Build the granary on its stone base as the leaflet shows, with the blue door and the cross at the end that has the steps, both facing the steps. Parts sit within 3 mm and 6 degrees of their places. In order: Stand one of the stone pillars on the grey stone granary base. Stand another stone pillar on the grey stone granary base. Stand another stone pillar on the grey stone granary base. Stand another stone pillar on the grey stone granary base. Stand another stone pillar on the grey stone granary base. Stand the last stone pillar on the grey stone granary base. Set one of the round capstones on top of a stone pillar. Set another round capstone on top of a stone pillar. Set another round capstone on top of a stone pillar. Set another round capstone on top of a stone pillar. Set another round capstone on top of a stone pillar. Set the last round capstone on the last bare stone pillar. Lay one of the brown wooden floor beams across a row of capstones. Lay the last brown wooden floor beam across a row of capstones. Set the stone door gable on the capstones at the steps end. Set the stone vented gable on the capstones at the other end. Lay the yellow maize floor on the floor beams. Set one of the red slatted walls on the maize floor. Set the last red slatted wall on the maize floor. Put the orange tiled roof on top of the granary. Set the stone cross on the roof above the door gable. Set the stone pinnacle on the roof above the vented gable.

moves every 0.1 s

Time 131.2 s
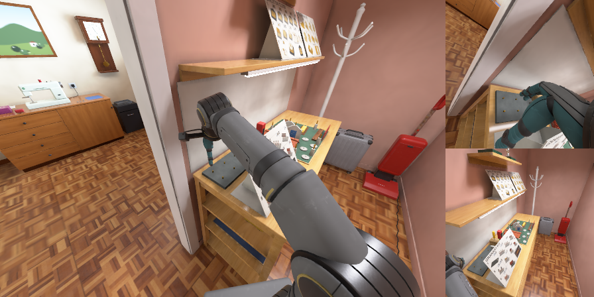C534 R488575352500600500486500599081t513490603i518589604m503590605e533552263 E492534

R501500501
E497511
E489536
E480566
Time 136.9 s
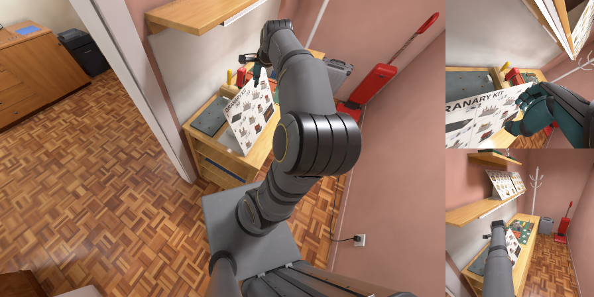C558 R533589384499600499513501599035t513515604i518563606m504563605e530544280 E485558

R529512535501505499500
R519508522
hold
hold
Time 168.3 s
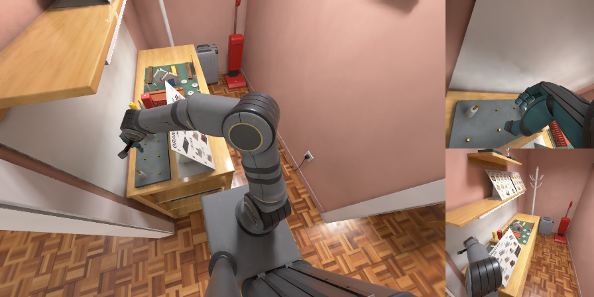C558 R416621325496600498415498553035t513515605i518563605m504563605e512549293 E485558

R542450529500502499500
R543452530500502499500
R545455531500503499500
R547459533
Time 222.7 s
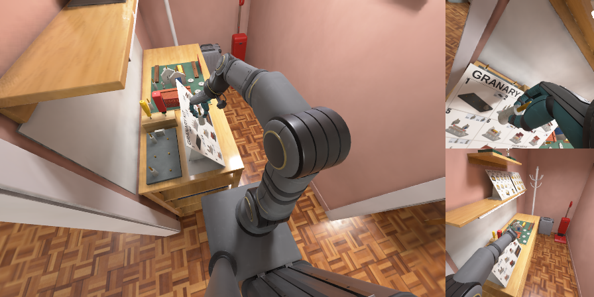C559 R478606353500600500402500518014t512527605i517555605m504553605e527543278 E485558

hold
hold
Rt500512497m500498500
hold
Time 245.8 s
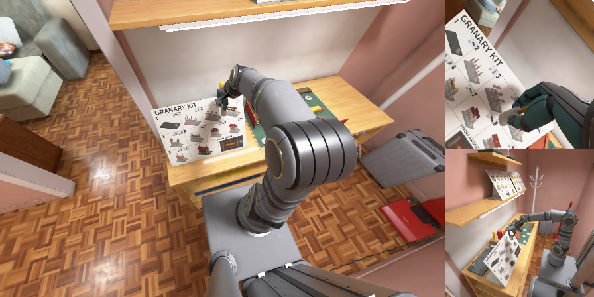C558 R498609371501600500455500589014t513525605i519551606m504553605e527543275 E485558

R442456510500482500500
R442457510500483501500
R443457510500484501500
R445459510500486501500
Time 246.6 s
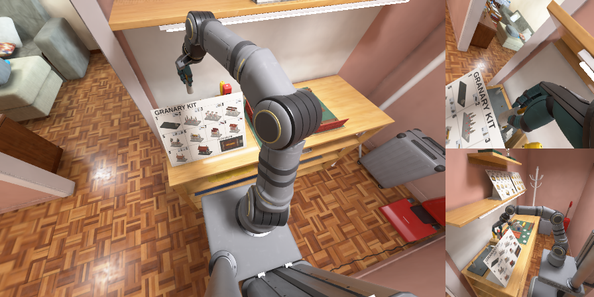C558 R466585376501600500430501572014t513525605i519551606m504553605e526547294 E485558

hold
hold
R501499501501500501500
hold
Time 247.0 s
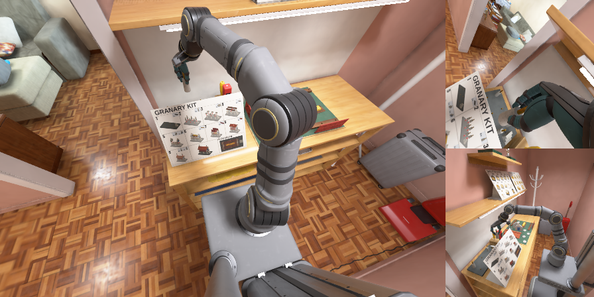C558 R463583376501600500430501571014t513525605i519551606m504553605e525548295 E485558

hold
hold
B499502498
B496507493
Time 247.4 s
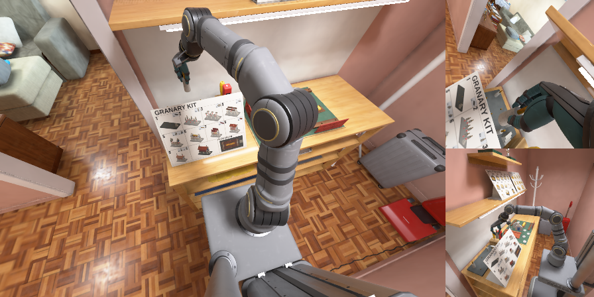C559 R463583377500600501430500571014t513525605i519551606m504553605e525548294 E485558

B491515484
B487524475
B483533467
Rt503512497i498491497m500495498 B479540459
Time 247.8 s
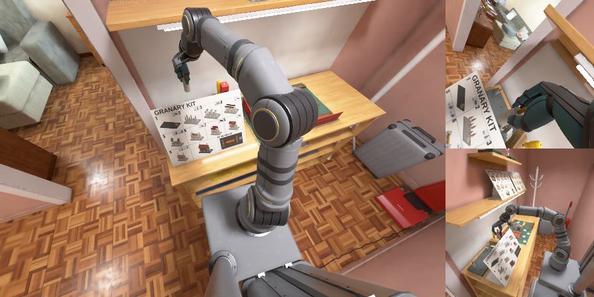C559 R463583377500600500430499571014t513525605i519551606m504553605e524548293 E485558

B475546452
B473552447
B471557442
B469561438
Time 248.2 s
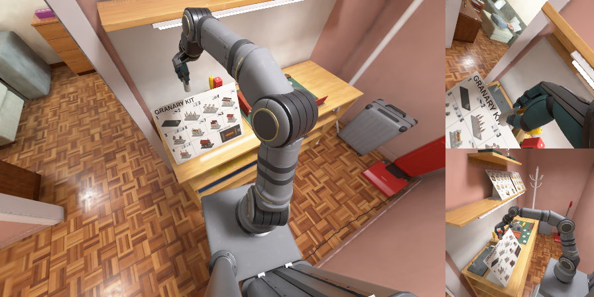C558 R463583377500600500430499571014t515525605i517551606m503551605e525548294 E485558

B468563435
Rt500513496m500497499 B468565434
B468565434
B468563436
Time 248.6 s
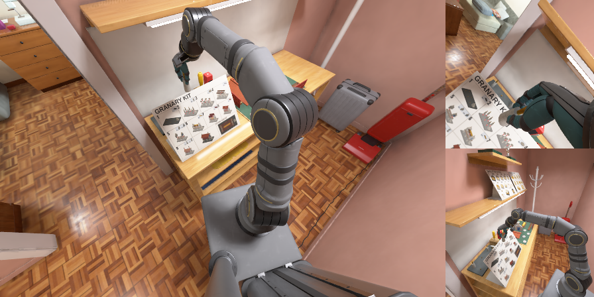C558 R463583377500600501430499571014t514525605i517551606m503552605e525548294 E485558

B469560439
B471557442
B474552447
B476546453
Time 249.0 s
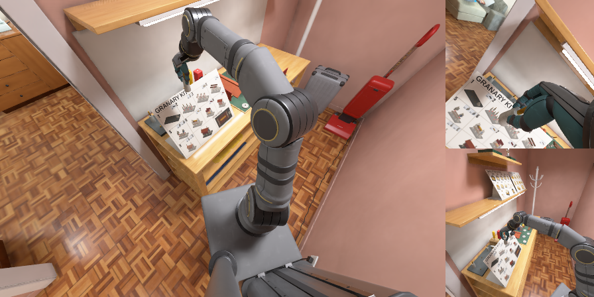C558 R463583377500600501430499571014t514525605i517551606m503552605e524548293 E485558

Rt499512496i500491497 B479539459
B483532467
B487524475
R501500502 B492515484
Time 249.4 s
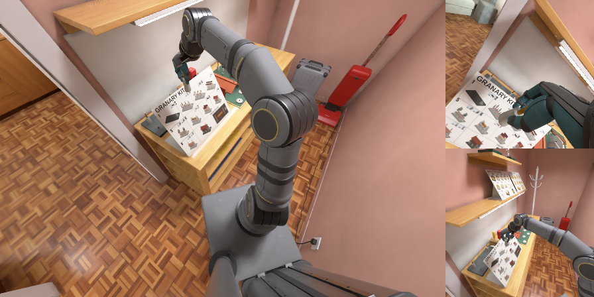C558 R464583377500600501430500571014t513525604i518551606m503552605e526548295 E485558

B496507492
B499506494
B500512487
B500522476
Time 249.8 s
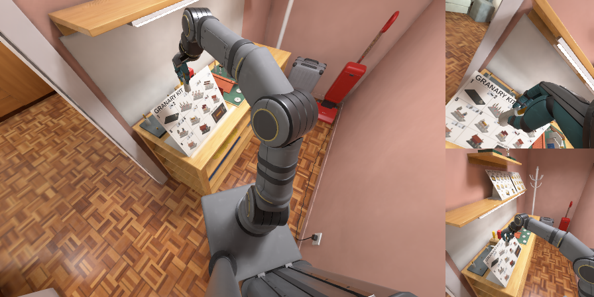C559 R463583377500600500430499571014t512525604i518551606m503552605e524548294 E485558

B500531465
B500540455
B500549445
B501556437
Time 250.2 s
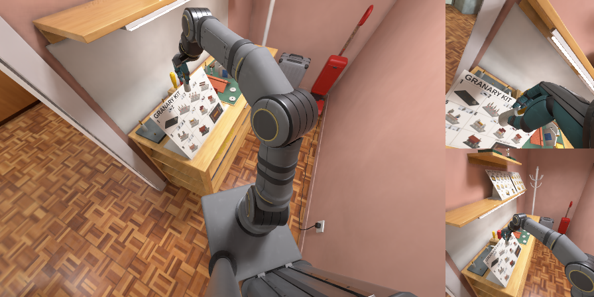C559 R463583376500600500430499571014t512525604i518551606m503552605e525548294 E485558

B501562431
B502566426
B502570422
B503572419
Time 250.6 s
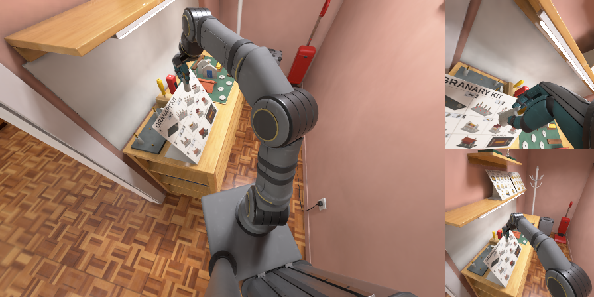C558 R463583377500600501430499571014t512525604i518551606m503552605e523548294 E485558

B502572418
B502571420
B502569423
B502566426
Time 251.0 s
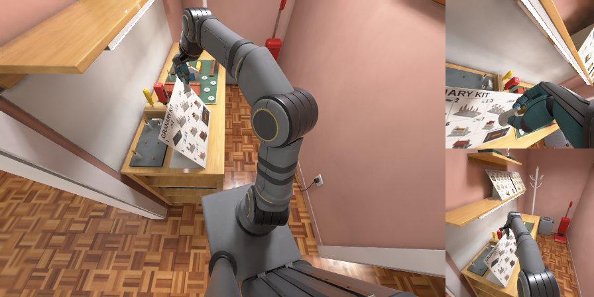C558 R463583377500600501430499571014t512525604i518551606m503552605e526548295 E485558

B502561431
B501555439
B500547447
B500539456
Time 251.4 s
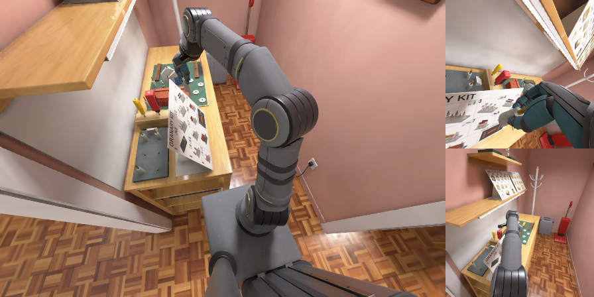C558 R464583377500600501430500571014t512525604i518551606m503552605e526548294 E485558

B500530466
B500521477
B500511488
hold
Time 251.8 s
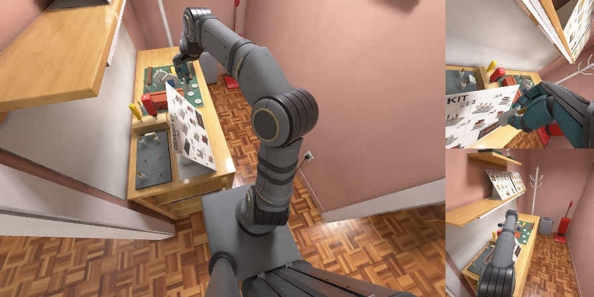C558 R464583377500600501430500571014t512525604i518551606m503552605e526548294 E485558

hold
hold
hold
R495498487
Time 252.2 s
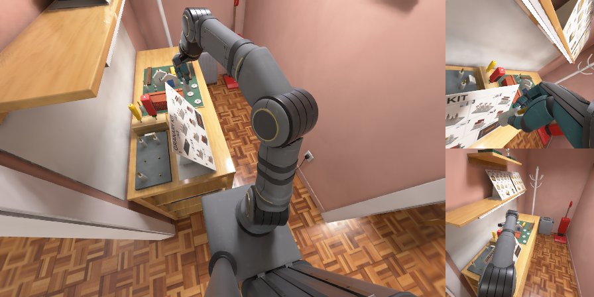C558 R463583377500600501430500571014t512525604i518551606m503552605e525548294 E485558

R490496474
R482496458
R475498449
R468505446t502512497i500492498m501495498
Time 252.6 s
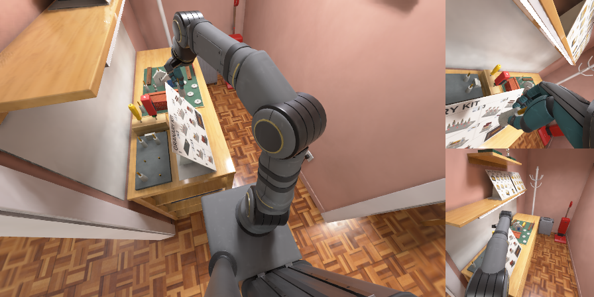C558 R458583366500600501430499571014t512525604i518551606m503552605e525545286 E485558

R463512447
R458522454
R455531462
R453539472
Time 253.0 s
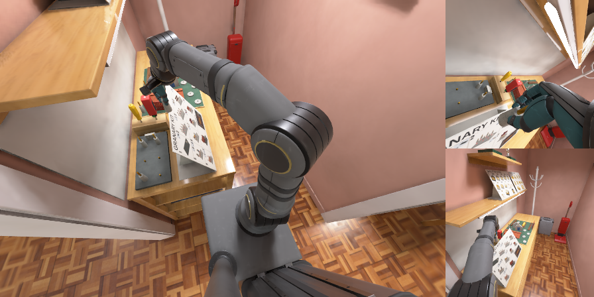C558 R446588351500600501430500571014t513525605i519551606m504552605e523544280 E485558

R453544480
R453547485
R453549487500499501500
R453550488
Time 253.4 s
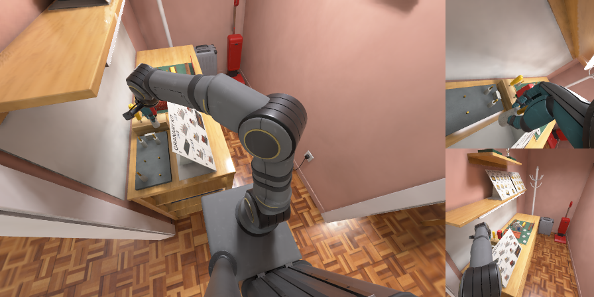C558 R433601345500600500430500571014t513525605i519551606m504552605e518546288 E485558

R453550489
R453550489
R453551490
R454552490
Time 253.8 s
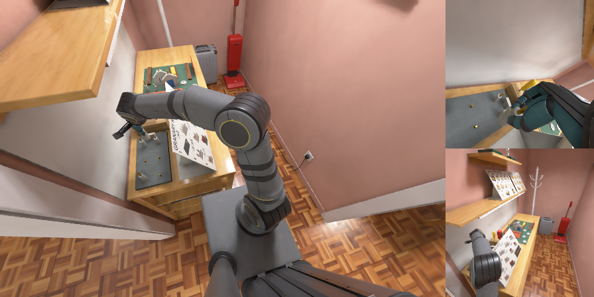C558 R418617341500600500429500571014t513525605i519551606m504552605e507553296 E485558

R456553491
R461555492
R466557493
R473557495
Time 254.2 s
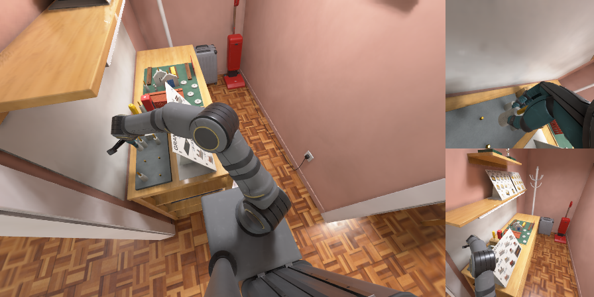C558 R402636338500600500429500571014t513525605i519551606m504552605e494563300 E485558

R481553496
R489545498
R495536500
R499526501
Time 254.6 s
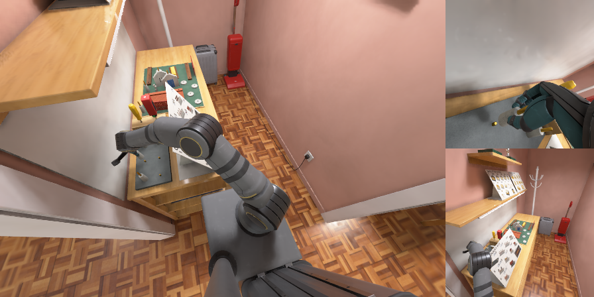C558 R397652336500600500429500571014t513525605i519551606m504552605e486571301 E485558

R500517501
R500509501
hold
R501502501
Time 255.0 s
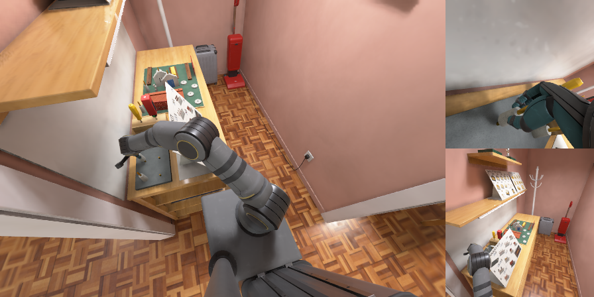C558 R397656336500600500429499571014t513525605i519551606m504552605e484573301 E485558

hold
hold
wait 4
R502499501
hold
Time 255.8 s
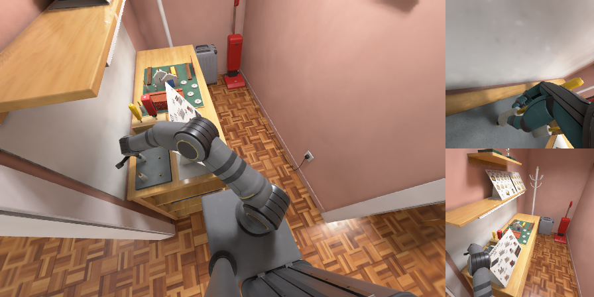C558 R397657336500600501429499571014t513525605i519551606m504552605e484573301 E485558

hold
hold
R501499500
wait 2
R502499500500499501500
R504499499500499503500t503512497i499492497
R505500499499500504500
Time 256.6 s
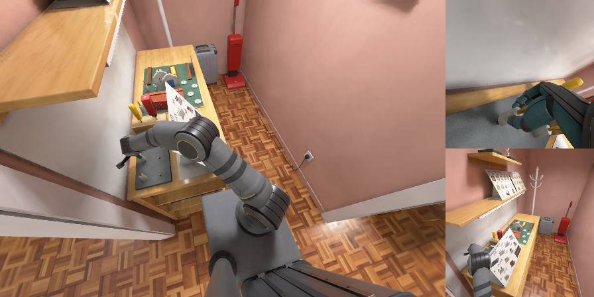C558 R397657336499600501429499570014t513525605i519551606m504552605e485572300 E485558

R504501499e504497501
R503502500
R501503500
R501503501
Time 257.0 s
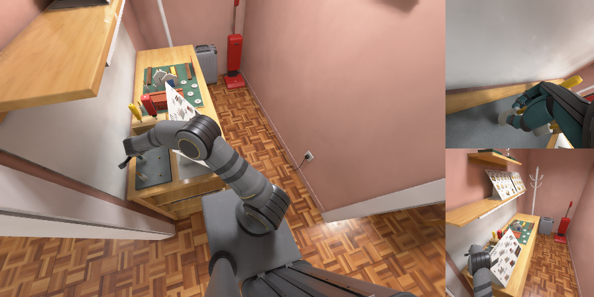C558 R398657336496600500429497571014t515525605i519550606m504552605e486571301 E485558

R501503500t500513496
R501504500
R501504500
R501505500
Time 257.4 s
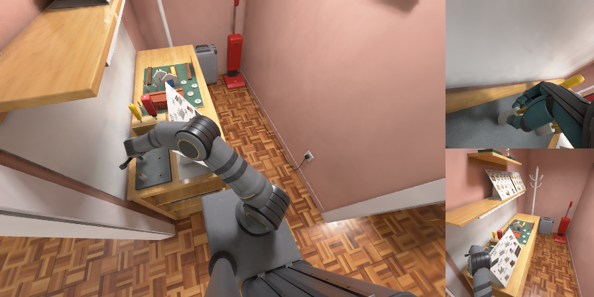C558 R398658336496600500429497570014t514525605i519550606m504552605e485572301 E485558

R501505501
R501505501
R501505501
R501505500
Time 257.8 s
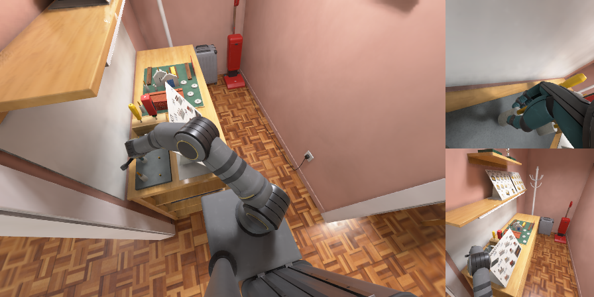C558 R398661336496600500429497570014t514525605i519550606m504552605e484573301 E485558

R501506500
R501505500
hold
hold
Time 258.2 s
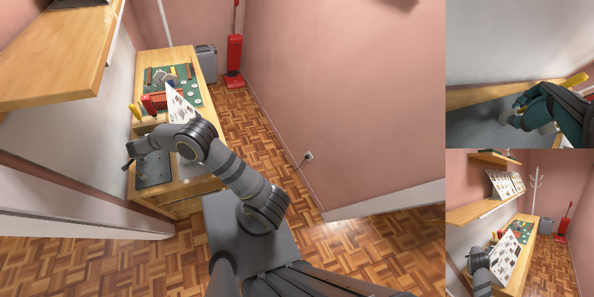C558 R398662336496600500429497571014t514525605i519551606m504552605e484573300 E485558

hold
R501499501t500512497
hold
hold
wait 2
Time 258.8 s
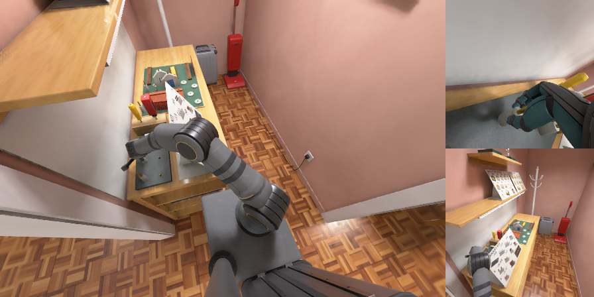C558 R398662336496600500429497570014t514525605i519551606m504552605e484573301 E485558

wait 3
Rt500509498i499494498m500497499
Rt500502500i500498500m500499500
Rt500499500i500501500m500501500
Rt500499500i500502500m500502500
Rt500498500m500502500
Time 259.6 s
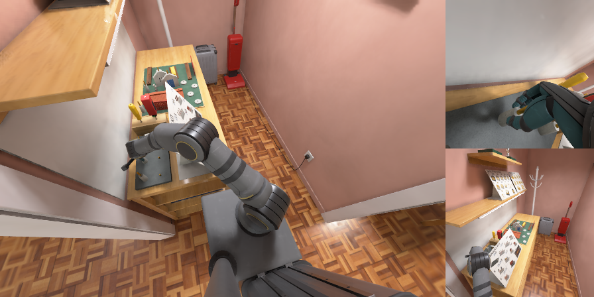C558 R398662336496600500429497571017t514523605i519552606m504553605e484573301 E485558

Rt500498500i500502500m500503500
Rt500494500i500508500m500506500
Rt499492499i500511499m500509500
Rt499494499i499509499m500507500
